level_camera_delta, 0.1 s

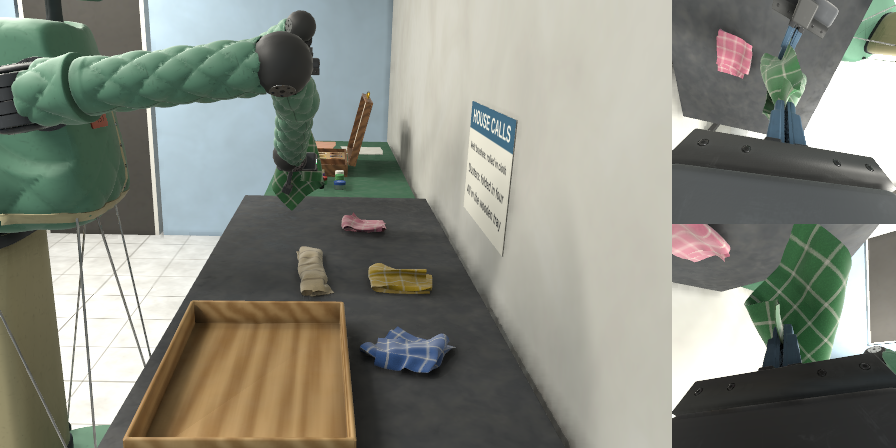R -90 367 1783, 14 34 93, -99 4 13, 2. L -103 173 1830, 0 100 0, -100 -1 -7, 3. Base. Camera 1431, 1 29 96, 100 -2 0

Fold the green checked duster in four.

R504500480488488501498 L503509498500498500497 B500500500
